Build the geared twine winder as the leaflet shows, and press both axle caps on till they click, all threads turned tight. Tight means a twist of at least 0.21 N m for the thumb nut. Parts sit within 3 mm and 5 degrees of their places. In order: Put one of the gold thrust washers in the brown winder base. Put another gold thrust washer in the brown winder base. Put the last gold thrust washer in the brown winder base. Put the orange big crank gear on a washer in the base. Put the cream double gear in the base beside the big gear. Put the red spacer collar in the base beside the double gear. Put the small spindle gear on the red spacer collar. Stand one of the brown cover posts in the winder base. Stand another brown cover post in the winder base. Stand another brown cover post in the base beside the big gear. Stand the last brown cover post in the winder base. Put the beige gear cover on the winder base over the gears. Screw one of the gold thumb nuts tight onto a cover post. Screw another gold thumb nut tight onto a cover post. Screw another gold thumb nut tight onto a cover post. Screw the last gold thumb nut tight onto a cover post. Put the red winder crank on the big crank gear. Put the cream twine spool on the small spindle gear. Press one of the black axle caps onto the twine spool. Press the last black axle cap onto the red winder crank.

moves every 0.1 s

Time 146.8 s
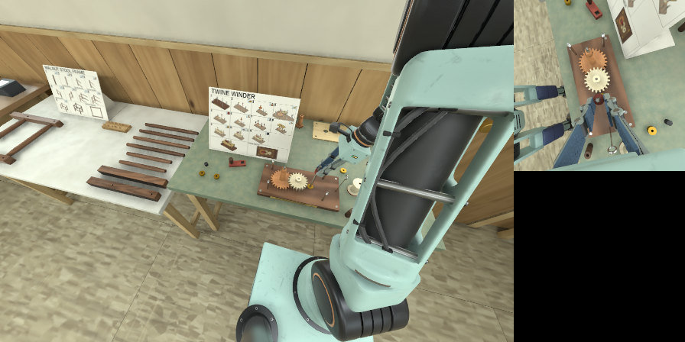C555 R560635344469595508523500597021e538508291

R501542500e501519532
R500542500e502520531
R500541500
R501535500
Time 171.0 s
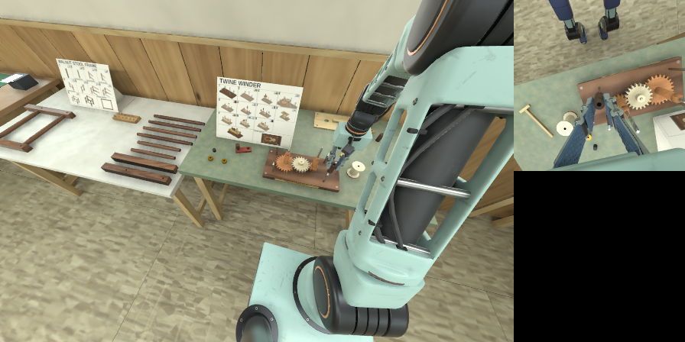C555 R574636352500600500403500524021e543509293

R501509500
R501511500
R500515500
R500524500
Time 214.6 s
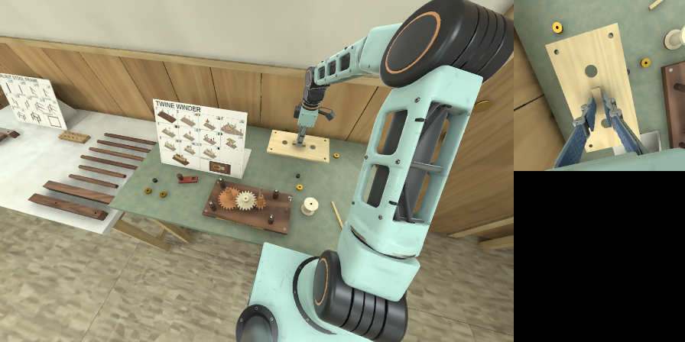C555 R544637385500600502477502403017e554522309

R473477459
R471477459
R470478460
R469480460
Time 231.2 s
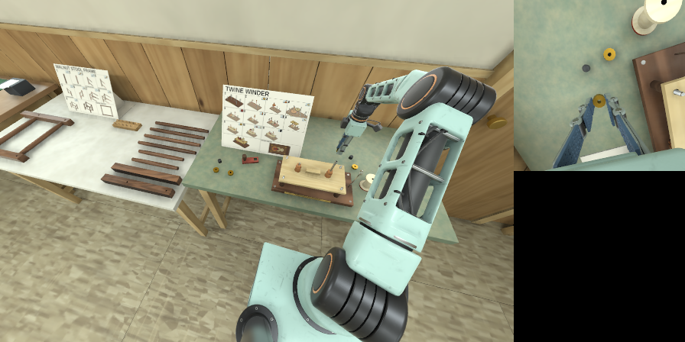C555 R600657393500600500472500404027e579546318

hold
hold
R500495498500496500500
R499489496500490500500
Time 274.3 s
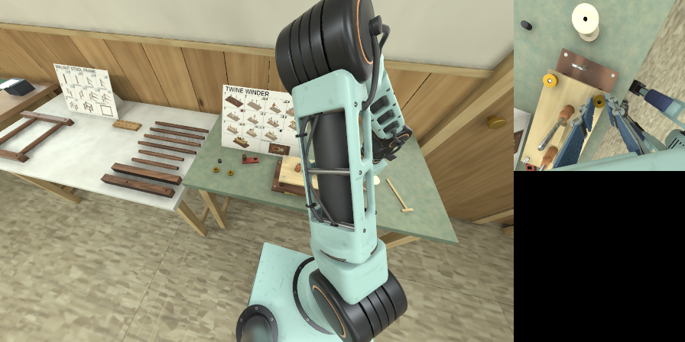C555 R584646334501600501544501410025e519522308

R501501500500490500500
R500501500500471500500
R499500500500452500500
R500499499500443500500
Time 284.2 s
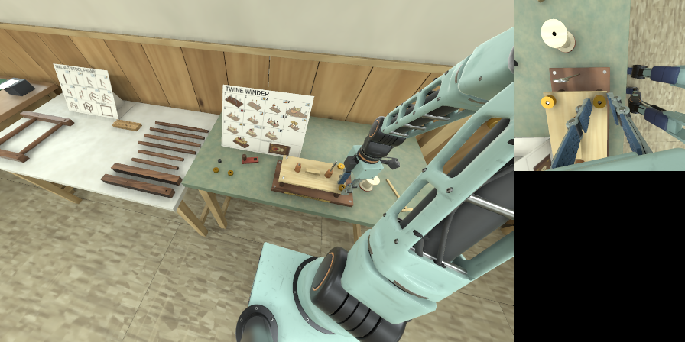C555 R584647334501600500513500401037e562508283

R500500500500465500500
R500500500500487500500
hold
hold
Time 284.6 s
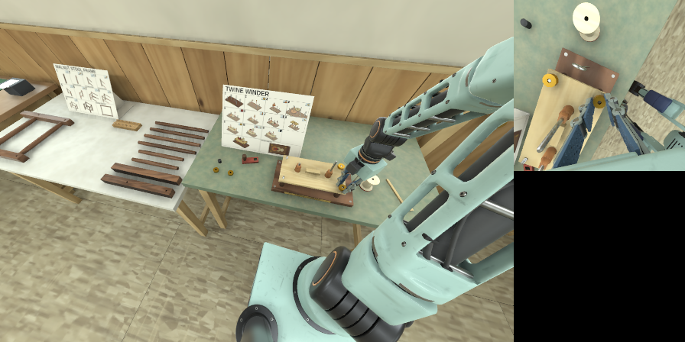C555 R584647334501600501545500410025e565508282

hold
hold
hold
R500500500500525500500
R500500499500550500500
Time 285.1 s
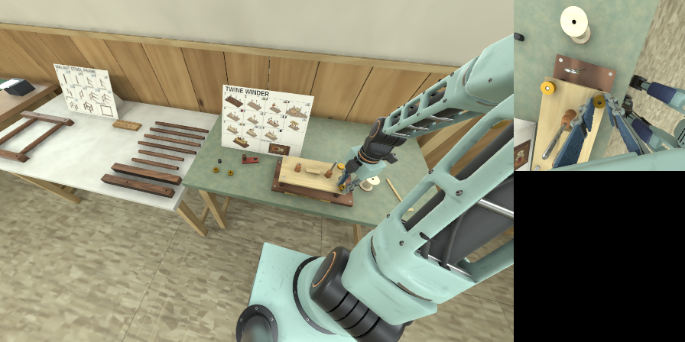C555 R584647334501600501519500402025e564508282

R500500499500558500500
R500500500500558500500
R500500500500560500500
R500500500500559499500
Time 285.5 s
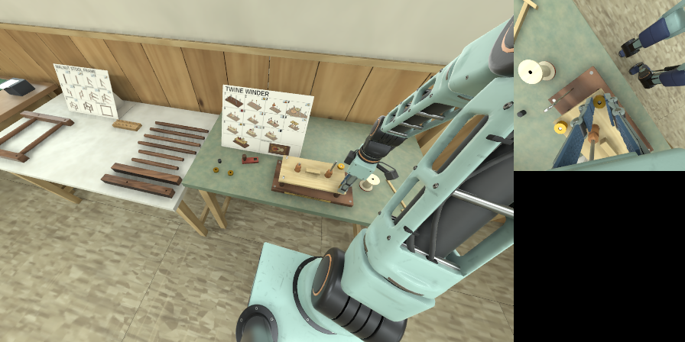C555 R584647334501600500435500424025e558508285

R500500500500558499500e485501509
R500500500500558500500
R500500500500559500500
R500500500500559500500
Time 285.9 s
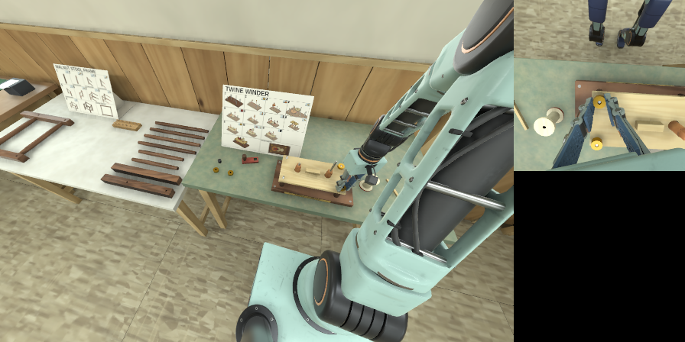C555 R583647334500600499400500502025e553508289

R500500500500560500500
R500500500500559500500
R500500500500558500500
R500500500499559500500
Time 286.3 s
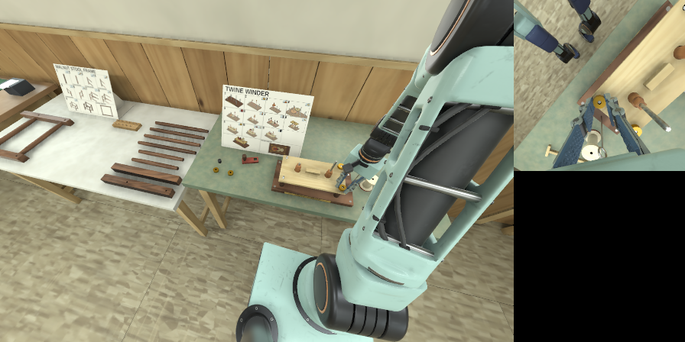C555 R583647334499600499440500580025e548509292

R500500500499558500500e485504510
R500500500500558500500
R500500500500559499500
R500500500499559499500
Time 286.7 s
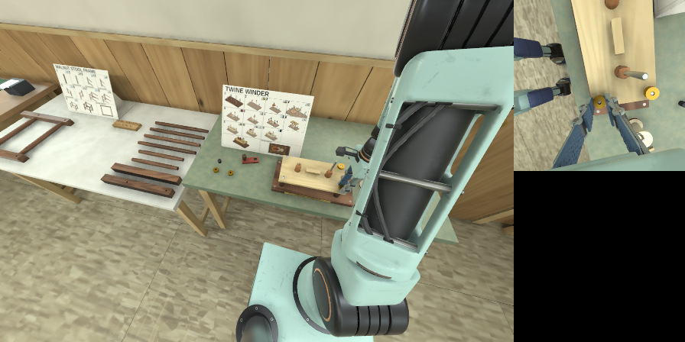C555 R583647334498600500524500597025e542511295

R501500500499558500500
R501500499500559500500
R500500499500560500500
R500500499499559500500
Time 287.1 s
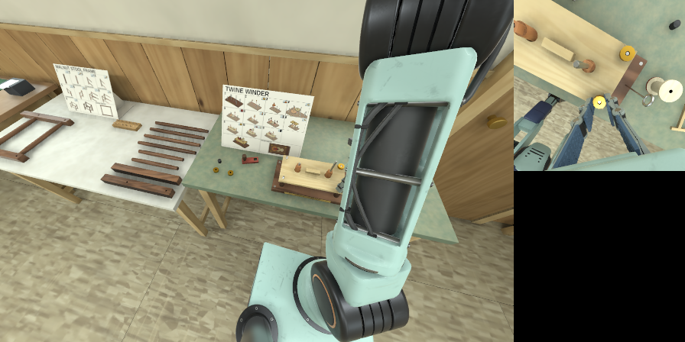C555 R583647334498600502591501541025e535513299

R500500499499558500500e476511513
R500500499499558500500
R500500499499558500500
R500500499499560500500
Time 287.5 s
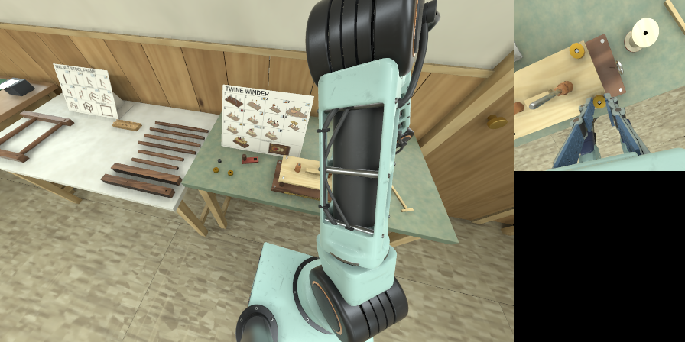C555 R584647334500600502589501455025e526518304

R500500499499559500500
R500500499499555500500
R500500499499534500500
hold
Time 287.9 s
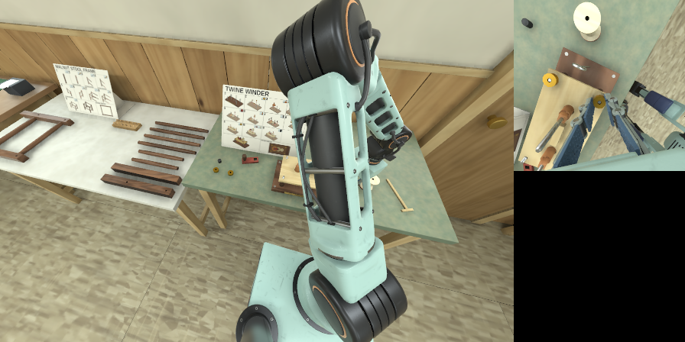C555 R584647334501600502544501410025e518524309

hold
hold
R500500500499497500512
R500500500499491500500
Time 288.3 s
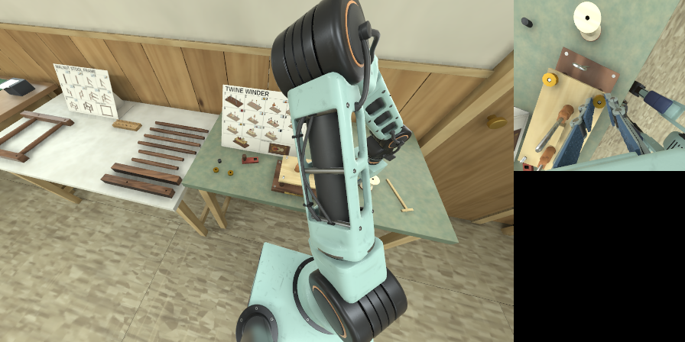C555 R584647334501600501547501412030e518524309

R500500500500472500500
R500500500500453500500
R501500500500444500500
R500500500500442500500
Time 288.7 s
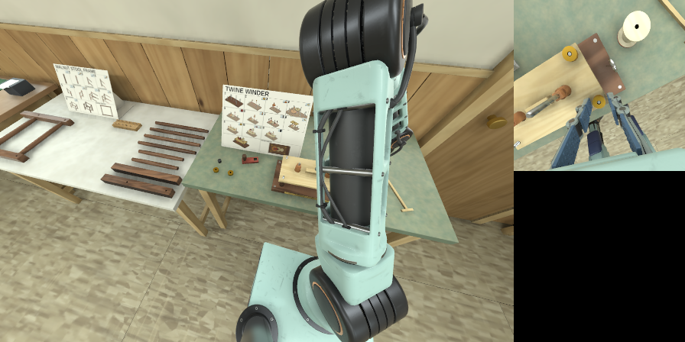C555 R584647334500600501593501463037e525519305

R500500500500443500500
R500499500500442500500
R500499501500443500500
R500500500500443500500
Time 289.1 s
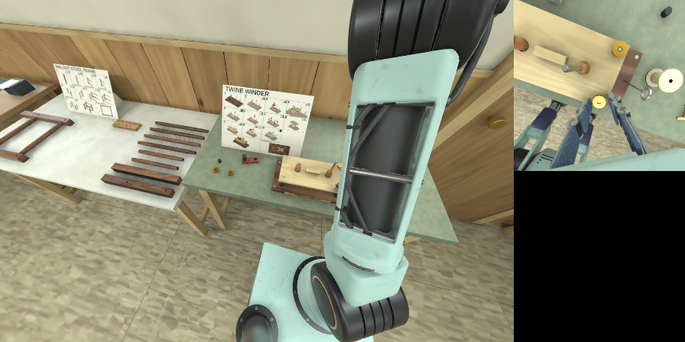C555 R584647334499600501588500548037e533514300

R500500500500442501500
R500500500500443501500
R500500500501443500500
R499500499500443500500e512496493
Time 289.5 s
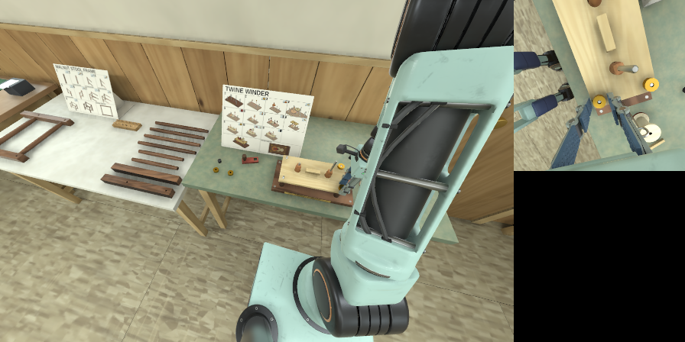C555 R584647334499600500519500598037e541511296

R500499500500443500500
R500500500500443501500
R500500499500443501500
R500500500500443500500
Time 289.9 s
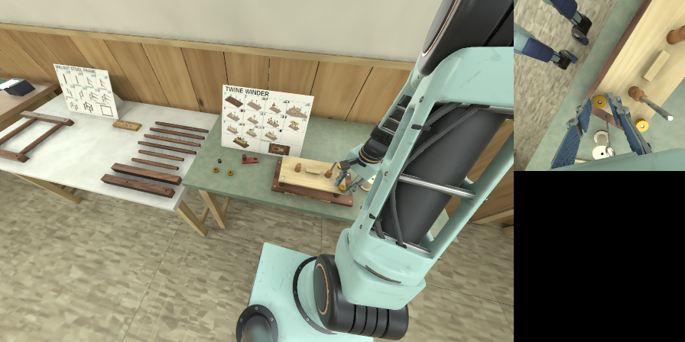C555 R584647334499600499437500578037e547510293

R500500500500444500500
R500500500500443500500
R500500500500442500500
R500500500500442500500
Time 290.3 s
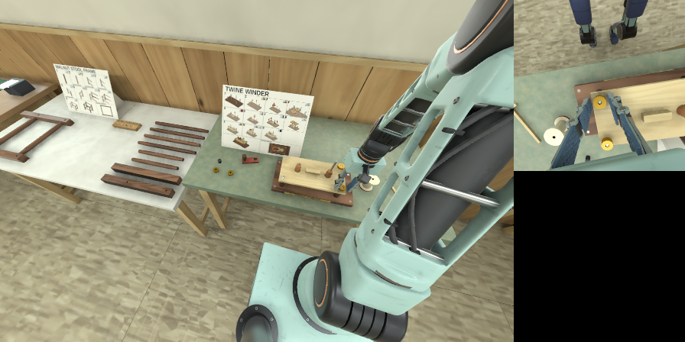C555 R584647334501600499400501502037e552509290

R500500500500442500500
R500500500500442500500
R500500500500443500500
R500500500500443500500
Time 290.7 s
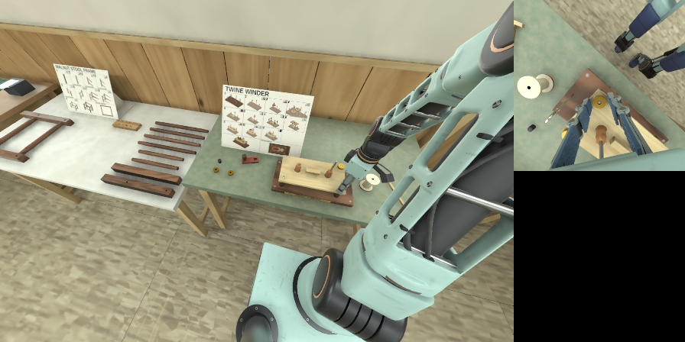C555 R584647334502600500435501424037e557508286

R501500500500444501500e509500495
R501500500500443501500
R500500500500443500500
R500500500500443500500
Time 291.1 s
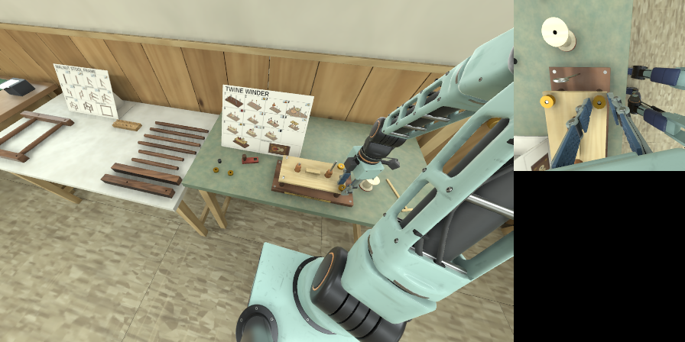C555 R584647334501600501516501401037e562508284

R499500500500442500500
R500500500500443500500
R500500500500443500500
R500501500500447500478e526505487
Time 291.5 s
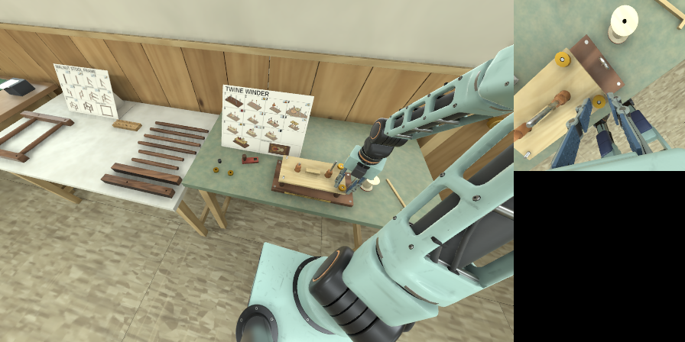C555 R584647334501600501586500448037e568509280

R500500500500466500500
R501500500500486501500e513503493
hold
hold
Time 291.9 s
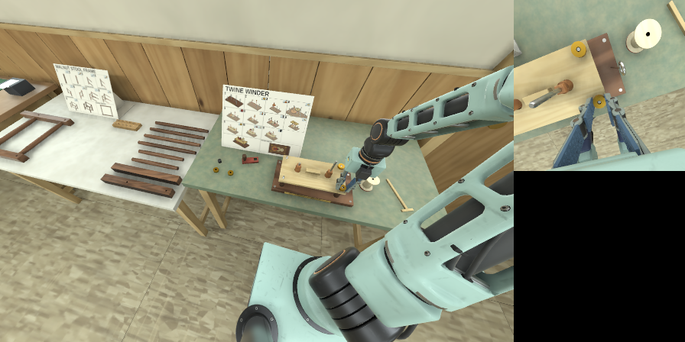C555 R583647334500600501595501469025e574510277

hold
hold
hold
R501500500500524500500e501500499
R501500500500548500500
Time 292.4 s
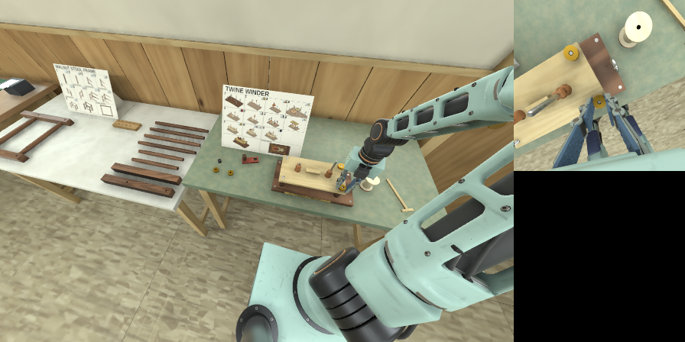C555 R584647334500600501584501446025e574510277

R501500500500556499500
R501500500500556499500
R501500500500557499500
R501500500500557499500
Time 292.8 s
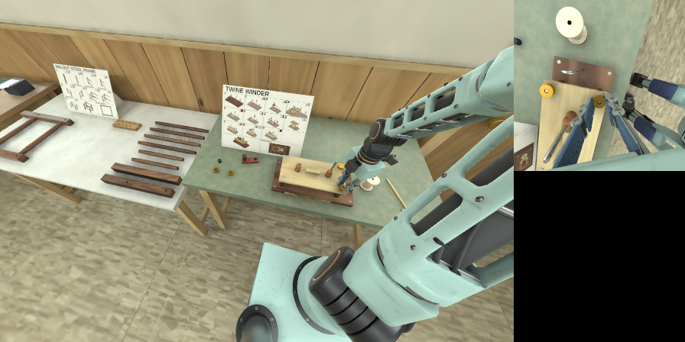C555 R584647334501600501514501401025e568509280

R501500500500557499500
R501500499500556499500
R501500499500556500500
R501500499500556500500
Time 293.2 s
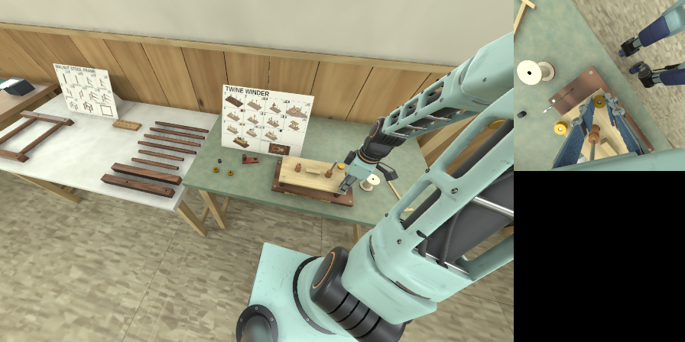C555 R584647334501600500435500424025e563508283

R501500499499556499500
R501500499499557499500
R501500499500556500500
R501500499500557500500
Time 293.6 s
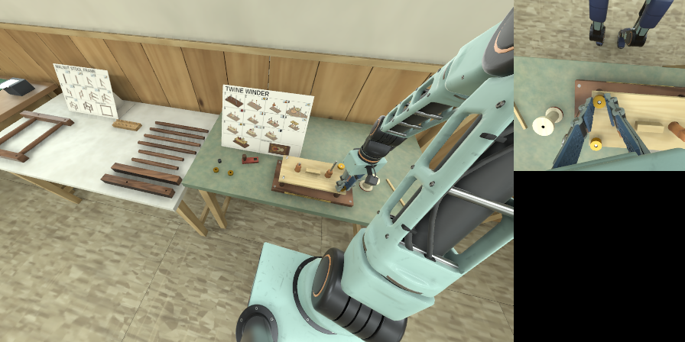C555 R584647334500600499400500500025e558508286

R500500499499556500500
R500500499499556500500
R500500499499557500500
R500500499499557500500
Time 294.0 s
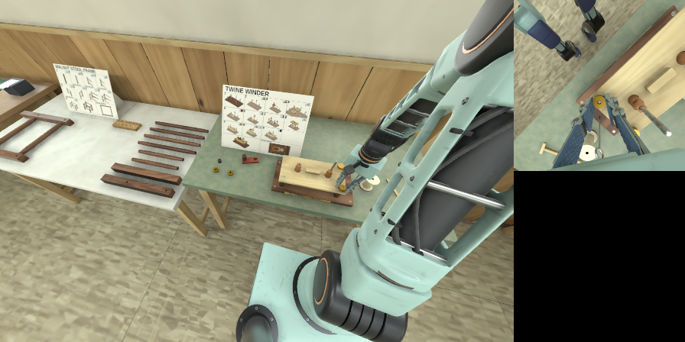C555 R584647334499600499434500575025e554509289

R500500499499556500500
R500500499499556499500
R500500499499557499500
R500500499499556500500
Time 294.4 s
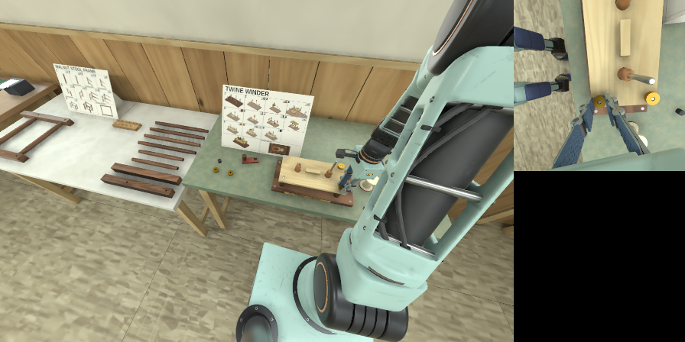C555 R584647334498600500514500599025e549509292

R500500499500555500500
R500500500499556500500
R500500500499556500500
R500500500499557500500
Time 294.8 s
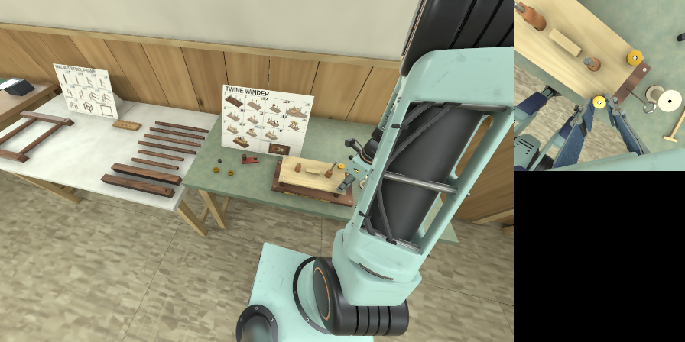C555 R584647334498600501584501555025e543510295

R500500500499555500500
R500500500499556500500
R500500500499557500500
R500500500500557499500e475510514
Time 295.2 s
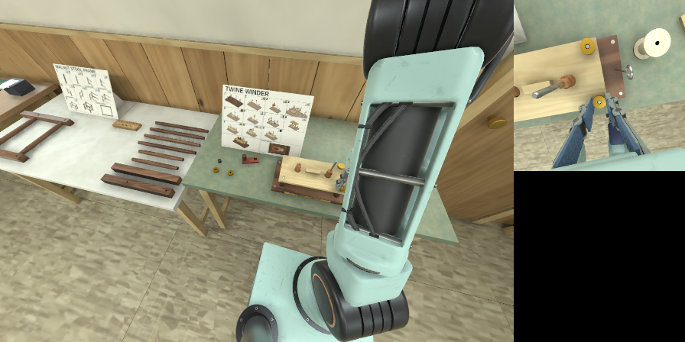C555 R583647334499600501596501473027e536513298

R501500500500557499500
R501500500500553500500
R501500500500533500500
hold
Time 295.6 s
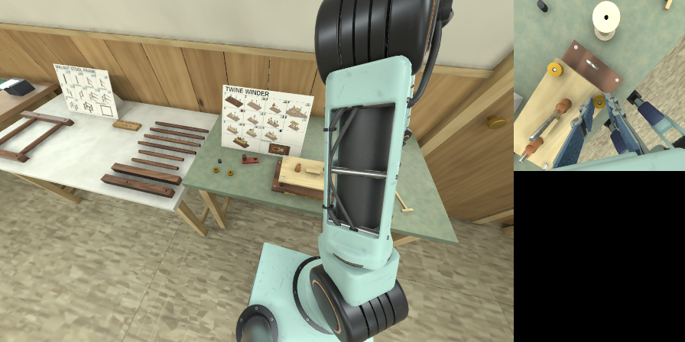C555 R584647334501600502563501423025e527517303

hold
R500501499499500500500
hold
hold
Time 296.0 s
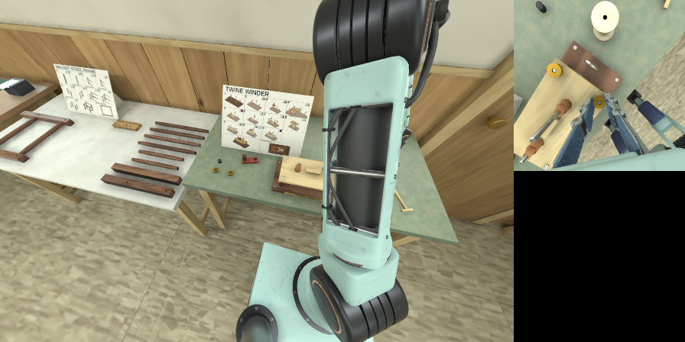C555 R584648334501600502563501422025e527517303

R500501499500515500500e484512510
R500501499500528500500e470522519
R500501500499522500500
hold
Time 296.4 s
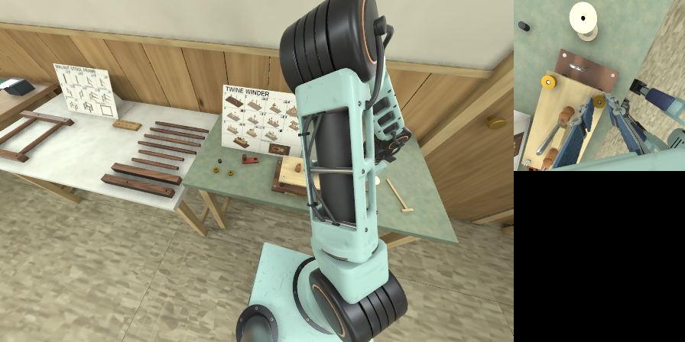C555 R584648334501600501540501408027e520522308

hold
R501501500500501499510
hold
R500500500
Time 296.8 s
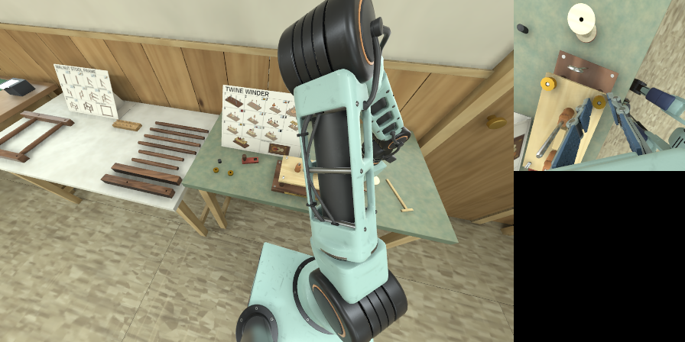C555 R584648334501600501539501408037e519523308

hold
R500499500e496503501
R500493500e491504500
R499485500e486503498
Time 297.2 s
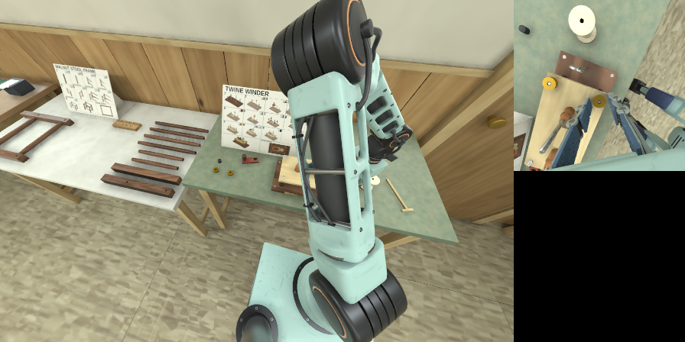C555 R584645334501600501539501408037e517523308

R497479500500499500500e482503496
R493477502500495500512e478504495
R482479506499481500500e474503491
R470483509499465500500e478494480
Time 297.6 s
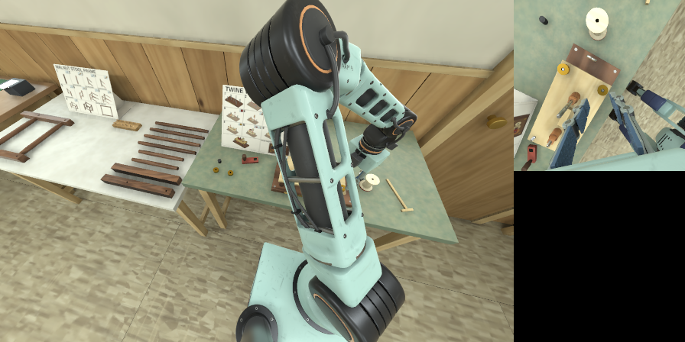C555 R578636336501600501557500418049e508524305

R462489510500455500500e486484471
R457492511500450501500e493480467
R454495512500448500500
R455497513500449500500e505481472
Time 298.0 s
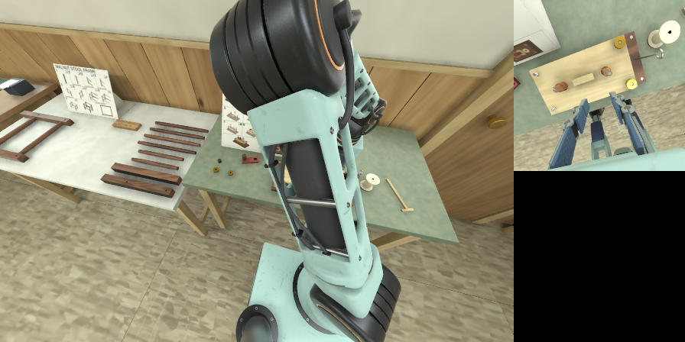C555 R559633340501600502598500479049e503517292

R455498512499449501500e510482477
R455499512499448501500
R455500512500449501500
R454501512500450501500
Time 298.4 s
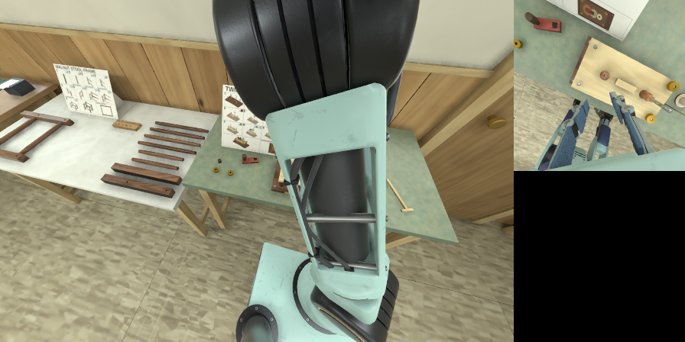C555 R539632346499600500583501555049e506511283

R455502513500450501500
R456504512500449501500
R456504512501449501500
R455505512501449501500
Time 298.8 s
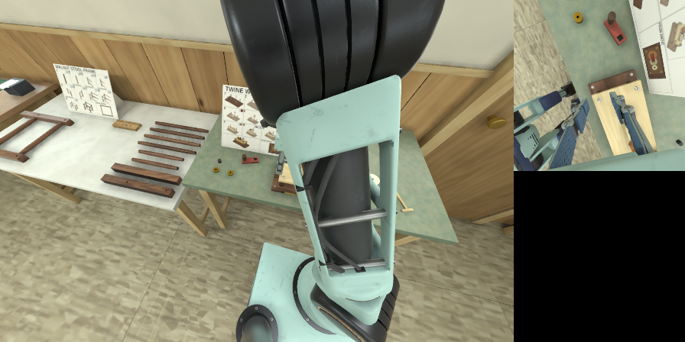C555 R519634351499600500519500598049e507510283

R456506511500450501500e492506507
R457507512500450500500
R455509512500449500500
R456510511500449501500
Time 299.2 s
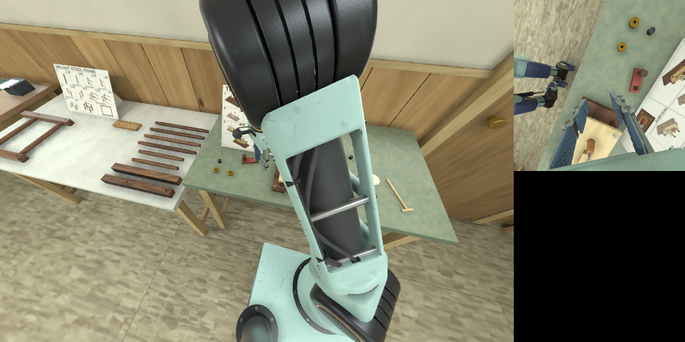C555 R500638356500600499445501584049e503514287

R457511511500449501500
R457513512500449501500
R458516512500449501500
R459518511500449501500
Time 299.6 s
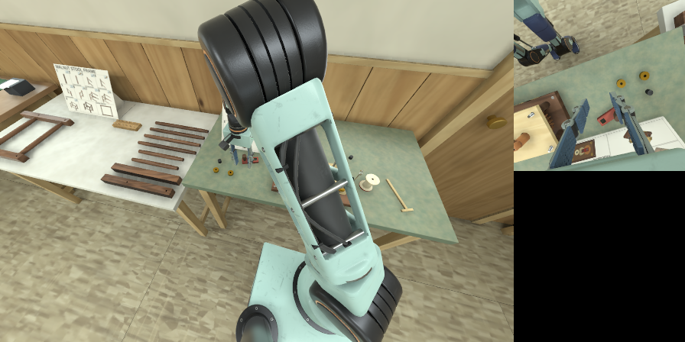C555 R481644361501600498402501521049e499520294

R463521510500451501500e489519517
R467524509501455501500
R475526506501467501500
R483525504500480501500
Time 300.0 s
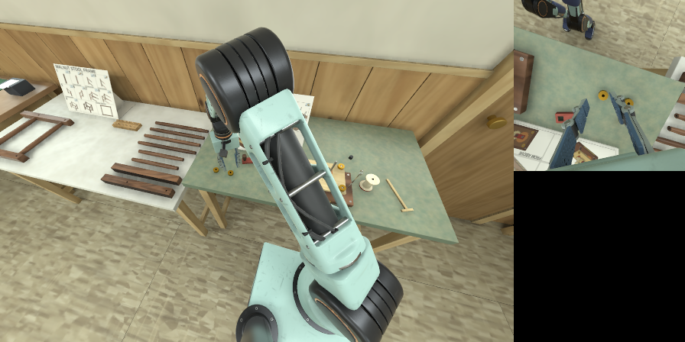C555 R468655364501600499407501463049e495529302

R491520503500492501500
R497513502
R500507500501500500500
hold
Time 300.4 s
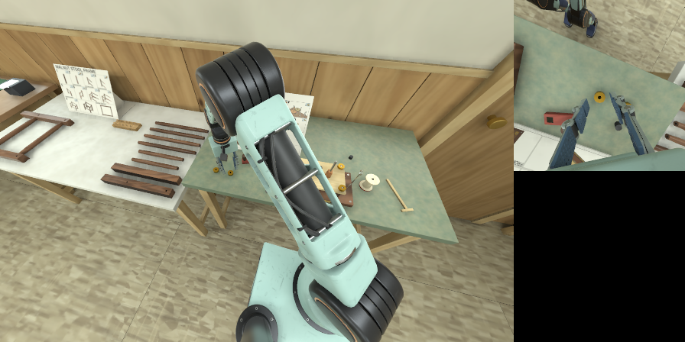C555 R466660365501600499409501459049e493533305

hold
hold
R500504500500500501500
R500508500501501501500
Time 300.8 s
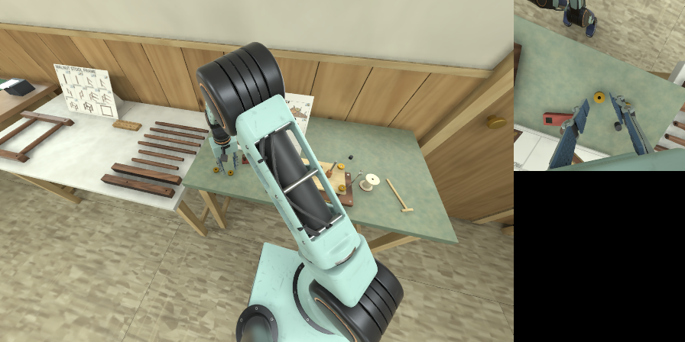C555 R466661365500600500409500459049e493533305

R501513500501501501500
R500515501
R501513501
R500508500
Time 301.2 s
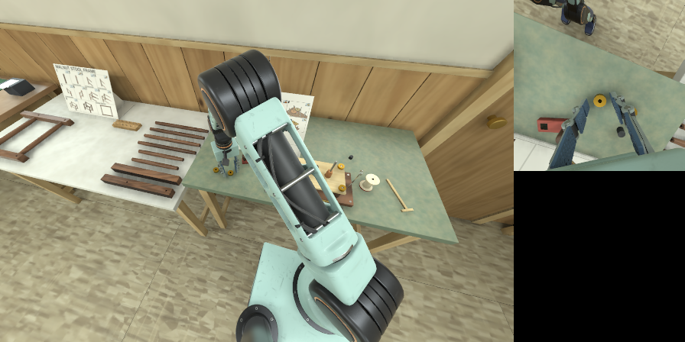C555 R467666365500600500408500460049e493536307

R500504499
hold
hold
R499500500500500501460
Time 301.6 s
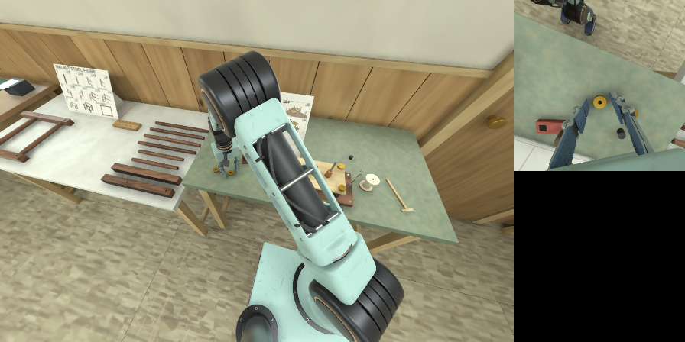C555 R466667365500600500408500460049e492536307

R499500500500500500460
R500500500500500500460
hold
hold
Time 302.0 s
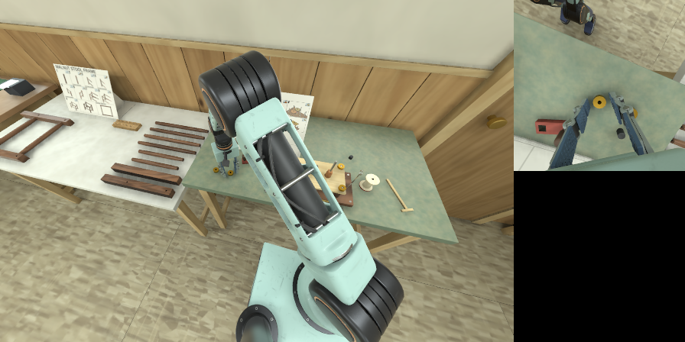C555 R466667365499600500408499460041e492536307

R500500500500500500460
R500500500500500500464
hold
hold
hold
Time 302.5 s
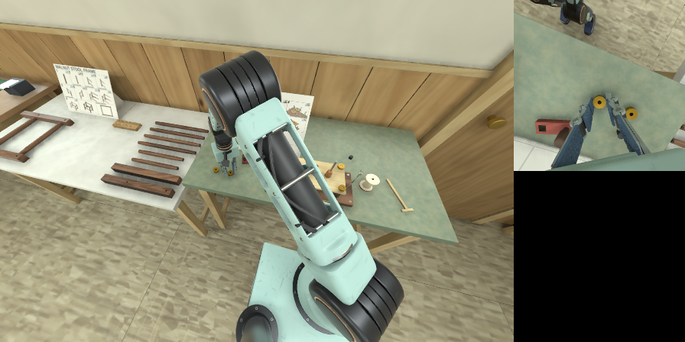C555 R466667365499600500408499460027e493536307

R501493500
R502484500500497500500
R509478497500482500500
R518476494500466500500
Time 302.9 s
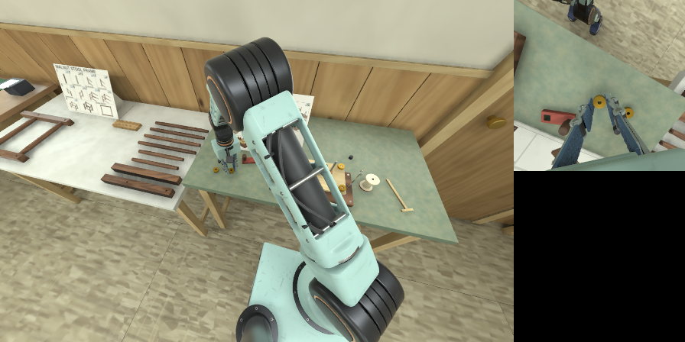C555 R469660364499600501418500443027e496532306

R526475493500455500500
R532476491499450499500
R535479490499448499500
R535482489499448500500e534481493
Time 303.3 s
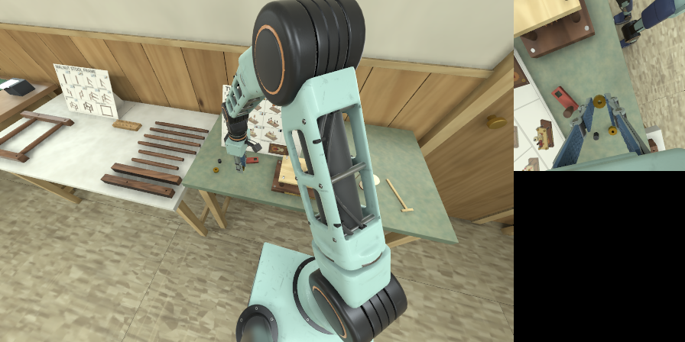C555 R483650360499600500479500402027e511521303

R536483489499447500500
R537484489499447500500
R537485489499448499500
R537486489500448499500
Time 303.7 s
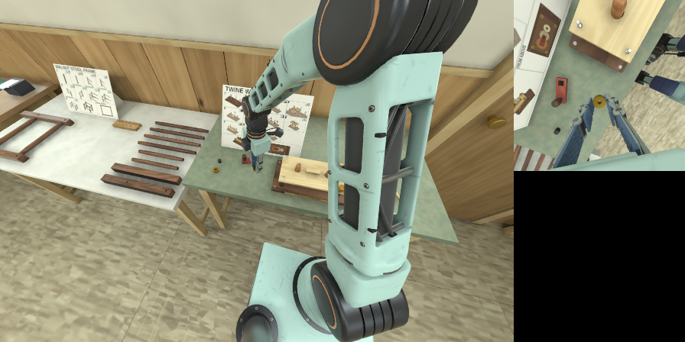C555 R499643355500600499555500417027e526514299

R537487489500448500500
R538488488499447500500
R537491489499450500500
R535493490499453500500e519492486
